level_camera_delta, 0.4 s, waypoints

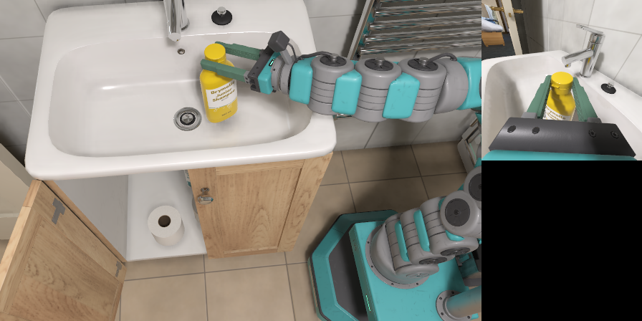R -46 618 551, -86 22 46, 48 0 88, 40. Camera 1420, 1 89 47, 100 -1 0

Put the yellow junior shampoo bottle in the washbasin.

R499528501500500499491
